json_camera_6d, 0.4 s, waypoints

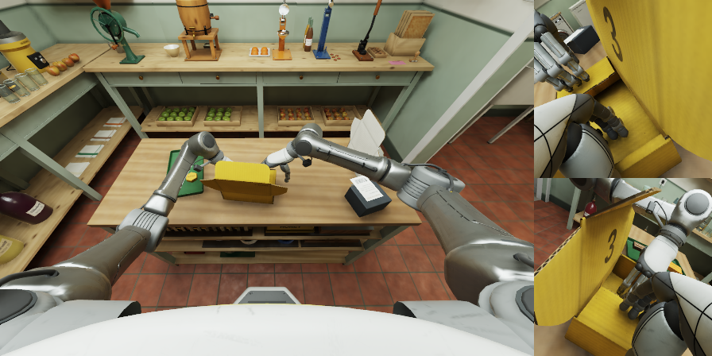R 32 7 736, -1 70 72, -99 -8 7, 79, tips 11 2 134, 25 100 136, 6 96 135, -11 100 131. L -152 37 796, -10 66 75, -99 -16 0, 69, tips 12 -10 134, 25 -92 136, 7 -100 136, -12 -92 131. Base. Head 0 52. Camera 1475, 0 -61 -79
{"right": {"position": [0.032, 0.007, 0.736], "rotation": [-0.109, 0.714, -0.692, -0.994, -0.082, 0.072], "gripper": 0.079, "thumb": [0.011, 0.002, 0.134], "index": [0.025, 0.100, 0.136], "middle": [0.006, 0.096, 0.135], "ring": [-0.011, 0.100, 0.131]}, "left": {"position": [-0.152, 0.037, 0.796], "rotation": [-0.120, 0.737, -0.665, -0.987, -0.158, 0.004], "gripper": 0.069, "thumb": [0.012, -0.010, 0.134], "index": [0.025, -0.092, 0.136], "middle": [0.007, -0.100, 0.136], "ring": [-0.012, -0.092, 0.131]}, "base": [0.000, 0.000, 0.000], "head": [0.001, 0.909]}

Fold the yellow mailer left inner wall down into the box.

{"right": {"position": [0.023, 0.024, 0.761], "rotation": [-0.108, 0.714, -0.692, -0.994, -0.083, 0.070], "gripper": 0.065, "thumb": [0.012, 0.010, 0.134], "index": [0.025, 0.092, 0.136], "middle": [0.006, 0.088, 0.135], "ring": [-0.011, 0.091, 0.131]}, "left": {"position": [-0.157, 0.045, 0.806], "rotation": [-0.109, 0.726, -0.679, -0.983, -0.182, -0.036], "gripper": 0.067, "thumb": [0.012, -0.010, 0.134], "index": [0.025, -0.092, 0.135], "middle": [0.006, -0.095, 0.136], "ring": [-0.011, -0.092, 0.131]}, "base": [0.000, 0.000, 0.000], "head": [0.000, 0.906]}
